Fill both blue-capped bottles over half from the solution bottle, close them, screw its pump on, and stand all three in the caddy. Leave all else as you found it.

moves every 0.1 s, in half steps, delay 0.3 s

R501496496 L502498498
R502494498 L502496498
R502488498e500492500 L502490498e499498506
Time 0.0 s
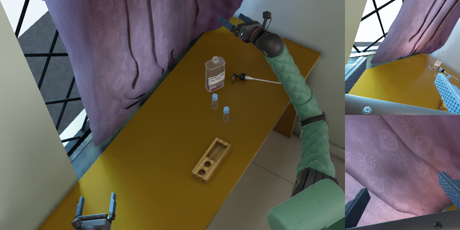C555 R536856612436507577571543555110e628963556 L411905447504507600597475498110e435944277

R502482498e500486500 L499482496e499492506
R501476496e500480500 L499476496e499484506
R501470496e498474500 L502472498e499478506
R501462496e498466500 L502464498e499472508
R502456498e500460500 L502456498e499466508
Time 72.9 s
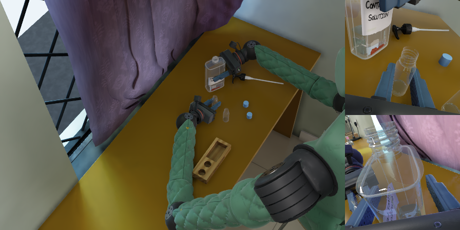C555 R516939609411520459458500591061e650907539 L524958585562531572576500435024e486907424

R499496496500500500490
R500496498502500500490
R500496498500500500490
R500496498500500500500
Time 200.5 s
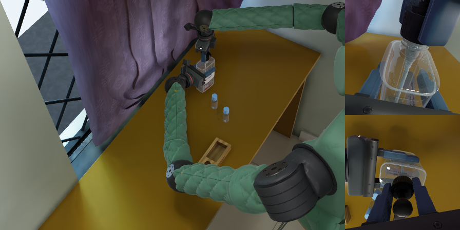C555 R512917614500600500537500593031e635841588 L517935618570521569570500429050e488893456

R499496496500546500500
R499498496502588500500
R499498496502610500500e482522488
R501498496500614500500
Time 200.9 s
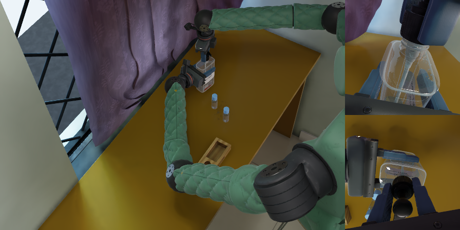C555 R512917614500600500537500593031e635841588 L517935618570521569570500429050e488893457

R499498496500612500500
R499498496500612500500
R499498496500614500500
R499498496500614500500
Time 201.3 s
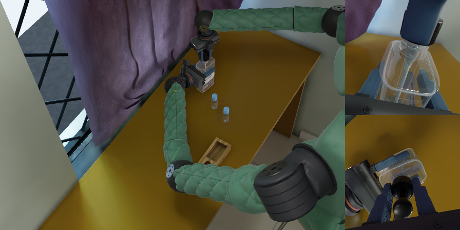C555 R512917614500600500589500545031e635844587 L517935618570521569570500429050e488893456

R499498496500614500500e478526485
R500498498500612500500
R500498498500612500500
R499498496500612498500
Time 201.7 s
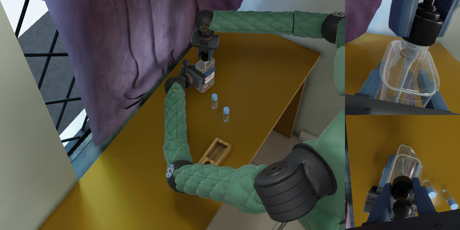C555 R512917614500600500597500476031e635850584 L517935618570521569570500429050e488893456

R499498496500614498500e475528481
R499498496500614500500
R500498498500612500500
R500498498500614498500
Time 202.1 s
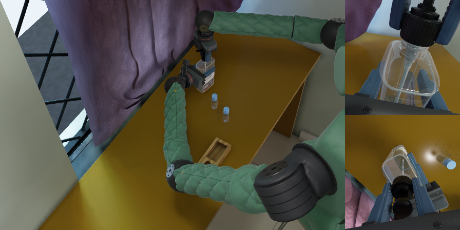C555 R512917614500600500540500408031e635856581 L517935618570521568570499429050e488893457

R498498498500612500500e473528480
R499498496500616500500
R499498496500612500500
R497498496500614500500
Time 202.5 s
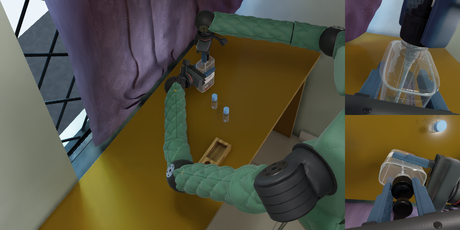C555 R512917614500600500461500408031e634862578 L517935618570521568570499429050e488893457

R498498498500616500500e470530472
R500498498500616500500
R500498498500614500500
R500498498500612500500
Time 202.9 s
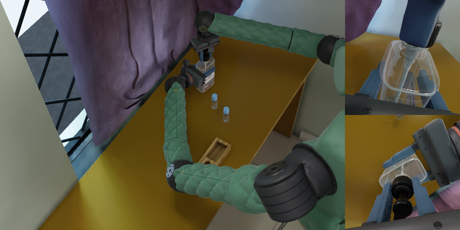C555 R512917613500600500406500465031e632869573 L517935618570521568570499429050e488893457

R500498498500614500500e465530469
R500498498500612500500
R500498498500612500500
R500496498500614500500e460530463
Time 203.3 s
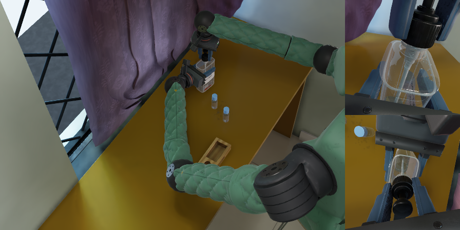C555 R512917613501600500411501546031e629877567 L517935618570521568570499429050e488893457

R499496496500612502500
R499498496500604500500
R499498496500570500500
hold
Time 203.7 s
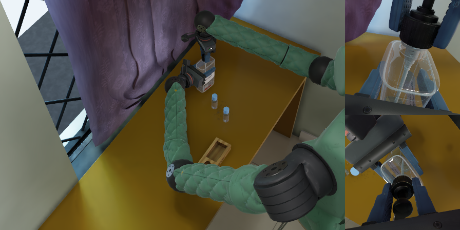C555 R512917614501600500473500596031e625884560 L517935618570521568570500429050e488893457

hold
hold
R502496498500500500500
R500496498500500500540
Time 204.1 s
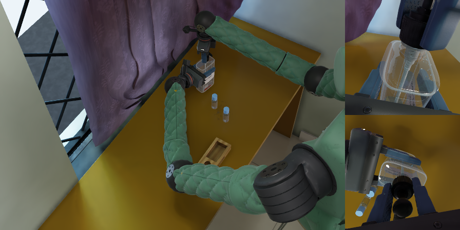C555 R512918613500600500523500597031e621889554 L517935618570521568570500429050e488893457

R500496498500500500540
R502496498500500500540
R502496498500500500540
hold
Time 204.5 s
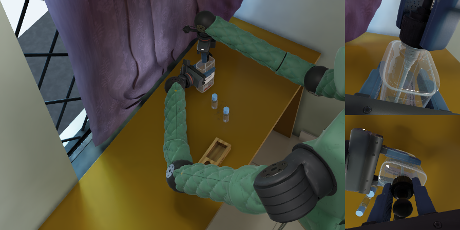C555 R512918613500600500523500597031e621889554 L517935618570521568570500429050e488893457

hold
R499498496500492500500
R499498496500454500500e502476524
R500496498500412502500
